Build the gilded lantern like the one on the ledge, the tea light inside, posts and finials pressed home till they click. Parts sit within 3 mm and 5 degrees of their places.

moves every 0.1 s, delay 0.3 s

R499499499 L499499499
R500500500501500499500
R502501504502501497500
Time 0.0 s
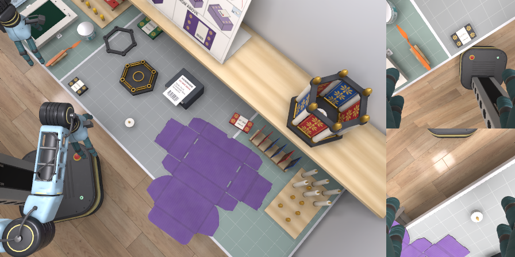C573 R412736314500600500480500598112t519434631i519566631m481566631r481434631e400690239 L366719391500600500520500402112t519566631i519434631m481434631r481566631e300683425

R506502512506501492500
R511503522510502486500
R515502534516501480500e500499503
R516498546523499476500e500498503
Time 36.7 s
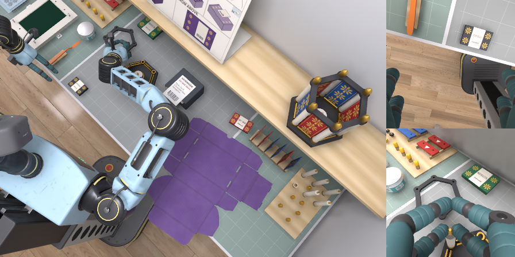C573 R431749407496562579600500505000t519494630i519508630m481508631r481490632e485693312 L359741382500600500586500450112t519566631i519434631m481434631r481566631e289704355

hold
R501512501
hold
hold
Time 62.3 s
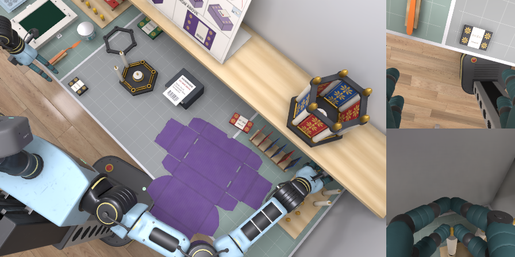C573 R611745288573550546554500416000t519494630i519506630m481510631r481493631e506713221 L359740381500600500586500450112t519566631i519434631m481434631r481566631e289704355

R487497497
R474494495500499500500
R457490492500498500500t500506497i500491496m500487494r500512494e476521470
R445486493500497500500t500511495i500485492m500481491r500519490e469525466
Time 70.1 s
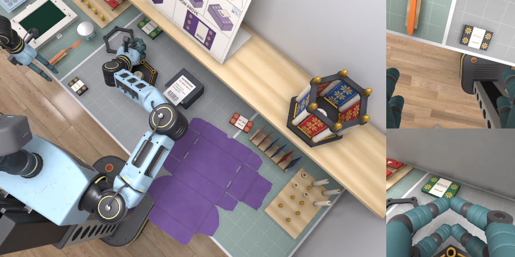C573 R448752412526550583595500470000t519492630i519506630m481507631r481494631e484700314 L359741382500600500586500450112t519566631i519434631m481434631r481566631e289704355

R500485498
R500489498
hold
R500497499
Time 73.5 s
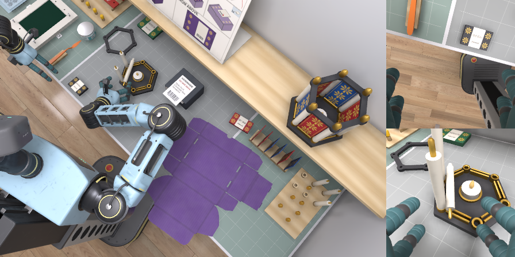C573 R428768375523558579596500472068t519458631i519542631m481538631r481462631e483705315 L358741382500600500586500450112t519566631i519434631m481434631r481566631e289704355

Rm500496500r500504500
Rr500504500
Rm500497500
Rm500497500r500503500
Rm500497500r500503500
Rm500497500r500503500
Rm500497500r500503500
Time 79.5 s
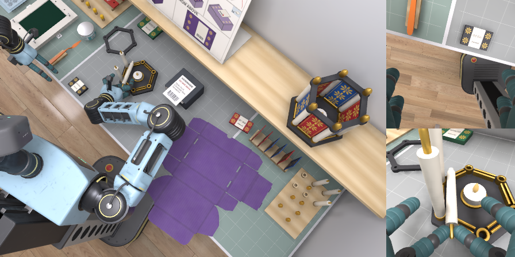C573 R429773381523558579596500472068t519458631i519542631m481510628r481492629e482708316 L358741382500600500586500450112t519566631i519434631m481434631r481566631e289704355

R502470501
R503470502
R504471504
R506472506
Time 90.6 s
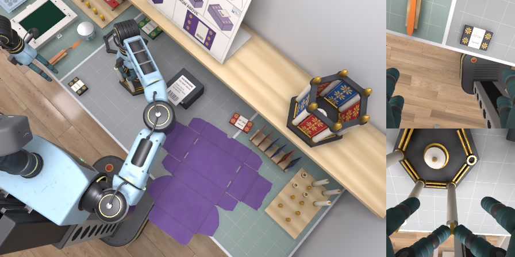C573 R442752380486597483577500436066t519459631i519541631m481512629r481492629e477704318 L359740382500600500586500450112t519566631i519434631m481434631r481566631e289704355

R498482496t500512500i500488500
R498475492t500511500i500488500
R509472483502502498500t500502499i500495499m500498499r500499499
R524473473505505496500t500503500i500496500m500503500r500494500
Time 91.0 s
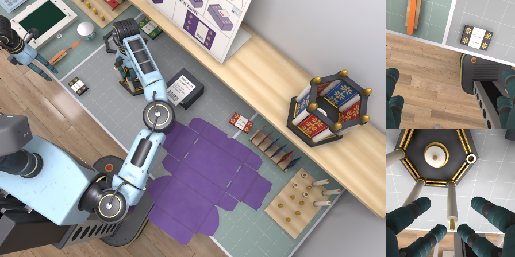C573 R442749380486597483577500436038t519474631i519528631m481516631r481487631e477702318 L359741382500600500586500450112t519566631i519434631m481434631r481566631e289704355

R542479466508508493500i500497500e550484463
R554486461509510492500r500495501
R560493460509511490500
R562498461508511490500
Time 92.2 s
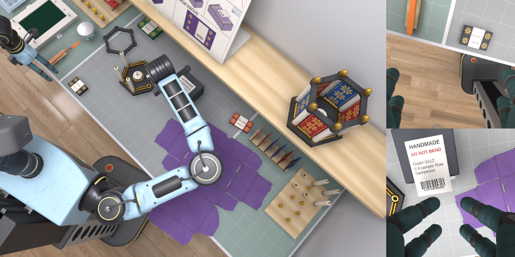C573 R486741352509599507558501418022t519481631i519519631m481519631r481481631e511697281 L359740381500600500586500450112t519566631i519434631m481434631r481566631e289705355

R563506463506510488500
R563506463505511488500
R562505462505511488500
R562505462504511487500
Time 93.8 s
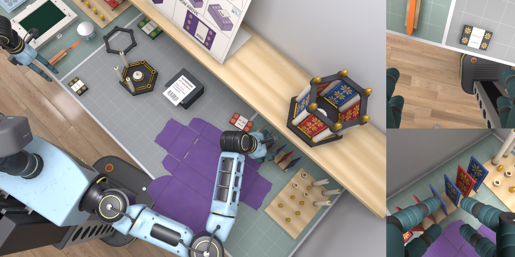C573 R569746305564576509513500401022t519481631i519519631m481519631r481481631e510708228 L359740381500600500586500450112t519566631i519434631m481434631r481566631e289704355

R563500464500511485500
R563499465500511485500
R562497467499510486500
R558496470499509487500
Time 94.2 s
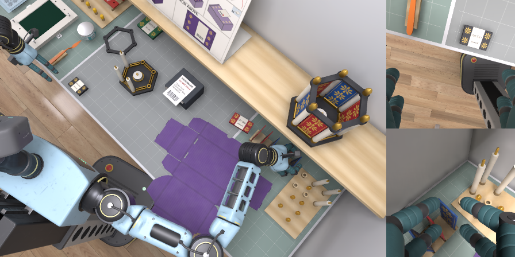C573 R590746293576565501501500400022t519481631i519519631m481519631r481481631e509709226 L359740381500600500586500450112t519566631i519434631m481434631r481566631e289704355

R548495477499507490500
R536496483e506498517 Le500499499
R521496490
R510497495
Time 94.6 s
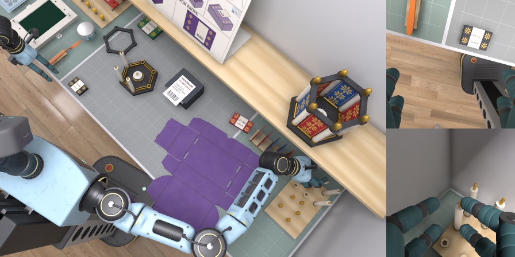C573 R612745281585553490488500401022t519481631i519519631m481519631r481481631e512710232 L359740381500600500586500450112t519566631i519434631m481434631r481566631e289704355

hold
hold
hold
hold
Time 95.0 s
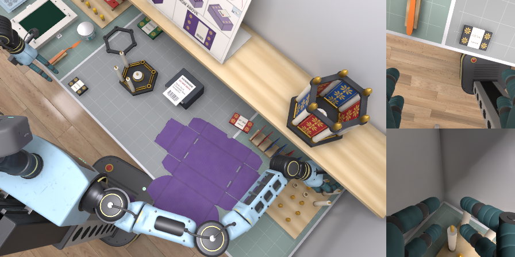C573 R618744279586550489487500401022t519481631i519519631m481519631r481481631e513709235 L359740381500600500586500450112t519566631i519434631m481434631r481566631e289704355

R499499499
R498499499
R497499500
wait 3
R503505498t500501500r500501500
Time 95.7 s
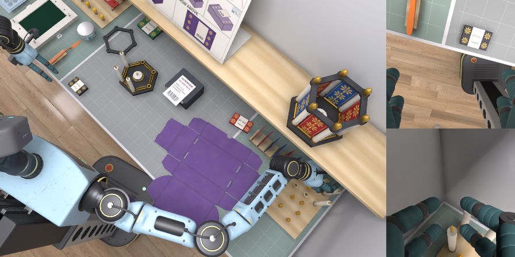C573 R617744279586550489487500401022t519481631i519519631m481519631r481481631e513709235 L359740381500600500586500450112t519566631i519434631m481434631r481566631e289704355

R507511497t500504499i500495499m500495499r500506499
R508514497t500503500i500497500m500497500r500503500
R506514497t500503499i500495499m500496499r500505499
R503511498t500499500i500501500m500501500r500499500
R502507498t500500501i500501500m500500501r500499500
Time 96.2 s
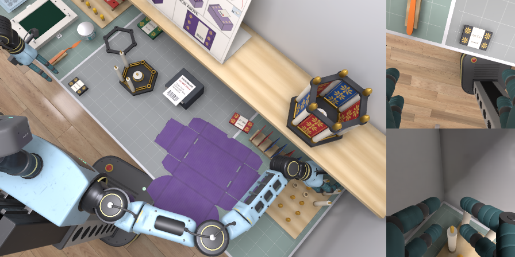C573 R619746279586550489487500401018t519483631i519517631m481517631r481483631e513709236 L359740381500600500586500450112t519566631i519434631m481434631r481566631e289704355

R500504499t500500501i500501501m500501501
hold
hold
hold
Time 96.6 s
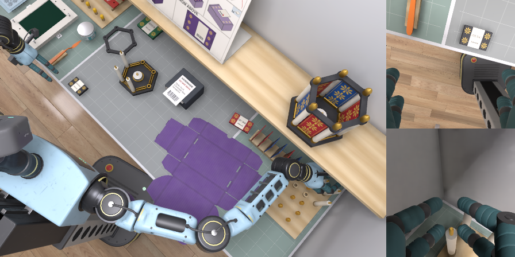C573 R620750278586550489487500401017t519483631i519516631m481516631r481484631e514710237 L359740381500600500586500450112t519566631i519434631m481434631r481566631e289704355

hold
Rt500506500i500494500m500495500r500504500
R499500499
Rt500506500i500494500m500495500r500504500
Rt500506500i500494500m500495500r500504500
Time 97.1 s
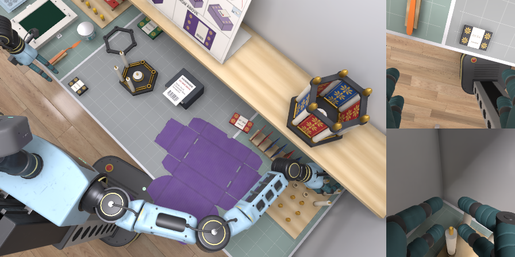C573 R620750278586550489487500401016t519484631i519516631m481516631r481484631e514710237 L359740381500600500586500450112t519566631i519434631m481434631r481566631e289704355

Rt500506500i500494500m500495500r500504500
Rt500505500i500494500m500495500r500504500
Rm500494500r500499500
R499498500t500503498i500495497m500495498r500504498
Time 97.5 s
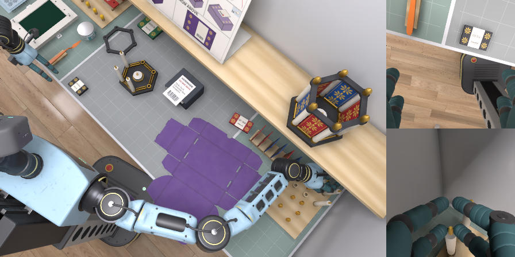C573 R620751278586550489487500401001t519492631i519509631m481510631r481489631e514710237 L359740381500600500586500450112t519566631i519434631m481434631r481566631e289704355

R499496500t500504498i500494497m500495497r500505498
R499491500
R499484499
R499479499
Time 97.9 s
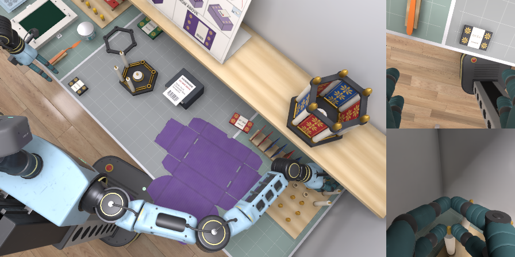C573 R620750278586550489487500401000t519494631i519507632m481508631r481489631e514710237 L359740381500600500586500450112t519566631i519434631m481434631r481566631e289704355

R499482499
hold
Rt500503498i500495497
Ri500496497
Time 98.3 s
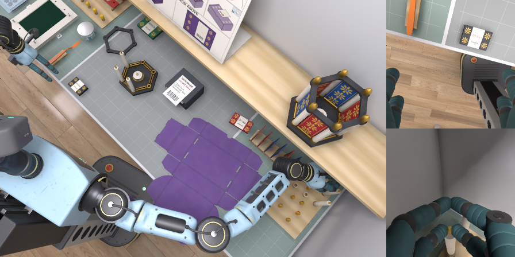C573 R620746278586550489487500401000t519494631i519507631m481508631r481489631e513710237 L359740381500600500586500450112t519566631i519434631m481434631r481566631e289704355

hold
Rt500502499i500496498
R493498502
R482496505
R467494508500499500500t500502499
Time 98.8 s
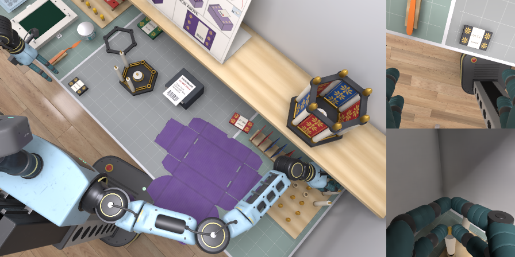C573 R620744278586550489487500401000t519494631i519507631m481508631r481489631e513709237 L359740381500600500586500450112t519566631i519434631m481434631r481566631e289704355

R451492510500498500500
R439492510500497500500
R433492510500495500500
R430491510500494500500
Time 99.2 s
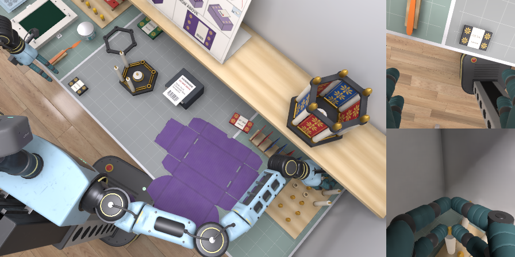C573 R614744280586550489488500401000t519494631i519507631m481508631r481489631e512709234 L359740381500600500586500450112t519566631i519434631m481434631r481566631e289704355

R430490512500492500500
R431488516500491500500e486501477
R433487522500490501500e490501484
R436487528500489501500e494502492
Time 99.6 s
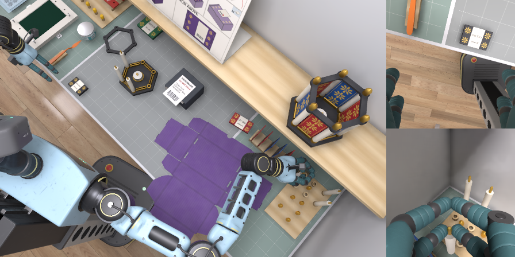C573 R590741284587550495494500400000t519494631i519507631m481508631r481489631e506708220 L359740381500600500586500450112t519566631i519434631m481434631r481566631e289704355

R440488534500488501500t500502499e500500500
R443488539500487500500e505500507
R446488544500486500500i500496498
R448489547500485500500
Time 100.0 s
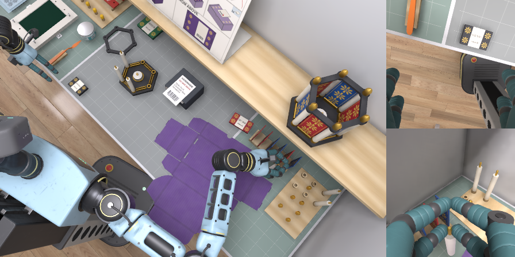C573 R569737293587550506507500400000t519494631i519507631m481508631r481489631e503709215 L359740381500600500586500450112t519566631i519434631m481434631r481566631e289703355

R450489549500485501500
R451489550500485501500
R452489551500485500500
R452489551500485500500
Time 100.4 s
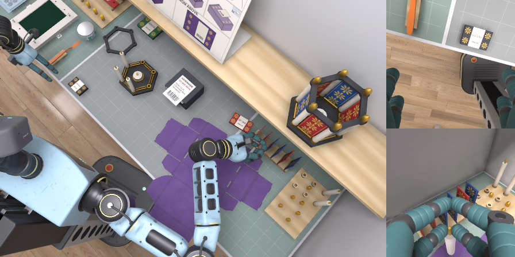C573 R552733308585550519522500403000t519494631i519507630m481508631r481489631e507708221 L359740381500600500586500450112t519566631i519434631m481434631r481566631e289704355

R452489550500485500500e515495542
R452489550500485500500e513492545
R451490549500485500500
R451490548500485500500
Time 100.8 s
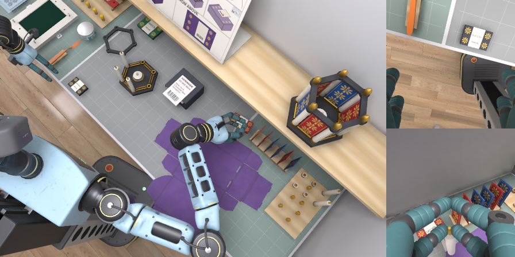C573 R538730323581550531536500407000t519494631i519507630m481508631r481489631e511708230 L359740381500600500586500450112t519566631i519434631m481434631r481566631e289704355

R450490547500485500500t500501499
R450490547500485500500
R449491547501485500500
R449492547501485500500t500502499e496493552
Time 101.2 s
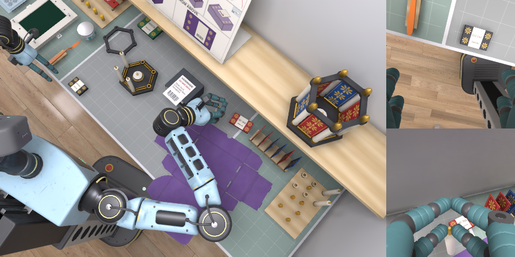C573 R522727340575550544551499414000t519494631i519507630m481508631r481489631e515706246 L359741381500600500586500450112t519566631i519434631m481434631r481566631e289704355

R448494547501485501500i500497499e493492551
R449495547500485501500e490493550
R449496546500485500500e487494549
R449498546500485500500e484496548
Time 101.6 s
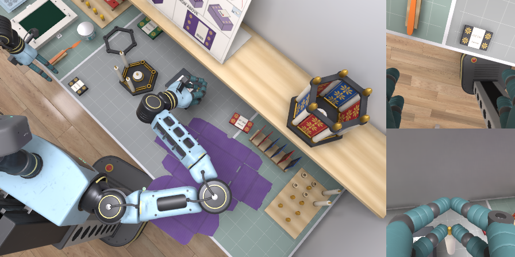C573 R504724358565550557566500425000t519493630i519507630m481508631r481489631e515703267 L359741381500600500586500450112t519566631i519434631m481434631r481566631e289704355

R448500546501486500500e481496547
R449504546501486500500
R449507546501486500500
R450510546501485500500
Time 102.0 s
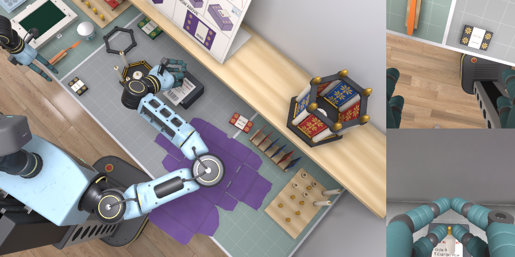C573 R487723374555550566577499436000t519493630i519507630m481508631r481489631e510701284 L359740382500600500586500450112t519566631i519434631m481434631r481566631e289704355

R450514545501485500500
R451518544501485501500
R452522543500485501500
R455525541500485500500
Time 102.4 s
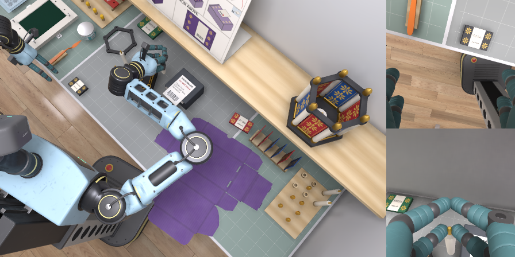C573 R472726388546550573585499447000t519493630i519507630m481508631r481489631e504701295 L359741382500600500586500450112t519566631i519434631m481434631r481566631e289704355

R458530538501485500500
R466531531501488500500
R477529521
R488522511
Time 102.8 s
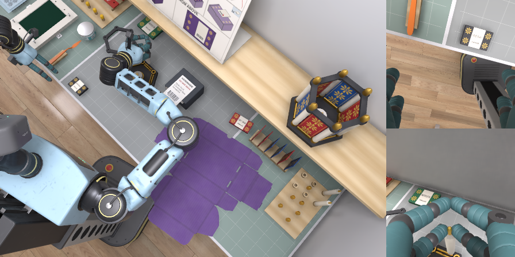C573 R454734404532551580593499463000t519493630i519507630m481508631r481489631e493706308 L358741382500600500586500450112t519566631i519434631m481434631r481566631e289704355

hold
R499505500
hold
R500500499500499500500
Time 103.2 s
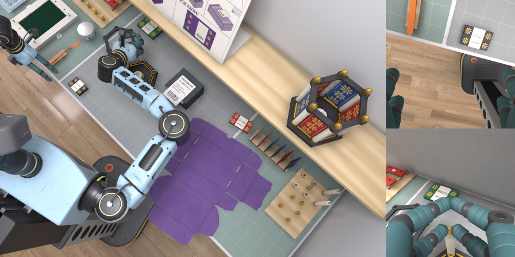C573 R447742410527550582595499469000t519493630i519507630m481508631r481489631e488709312 L358741382500600500586500450112t519566631i519434631m481434631r481566631e289704355

R501500499
hold
hold
Rt500503499
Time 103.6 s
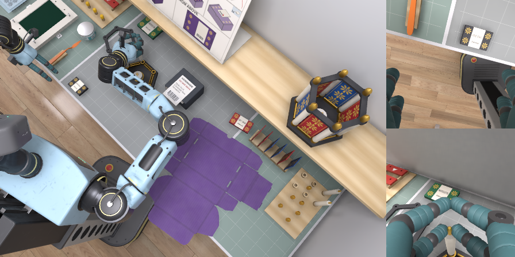C573 R447743410526550582595499470000t519493630i519507630m481508631r481489631e488710312 L359741382500600500586500450112t519566631i519434631m481434631r481566631e289704355

hold
R501499498
hold
hold
R501499498
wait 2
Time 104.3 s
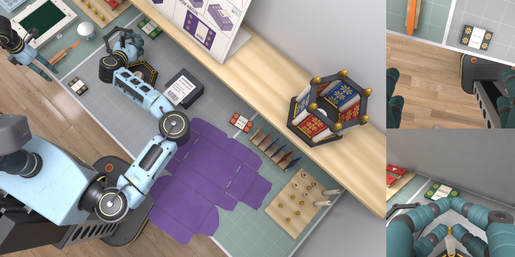C573 R448743410526550582595499470000t519494630i519507630m481508631r481489631e488710312 L359741382500600500586500450112t519566631i519434631m481434631r481566631e289704355

R501502499
R501506499
R501508499t500502499
R500509498
R500508498
R500508498
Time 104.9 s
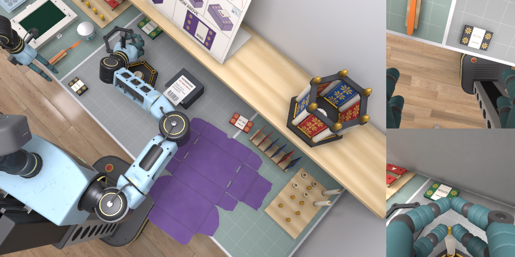C573 R448744410526550582595499470000t519494630i519507630m481508631r481489631e488711312 L359741382500600500586500450112t519566631i519434631m481434631r481566631e289704355

R501508498
R502509499
R502510499
R502511499
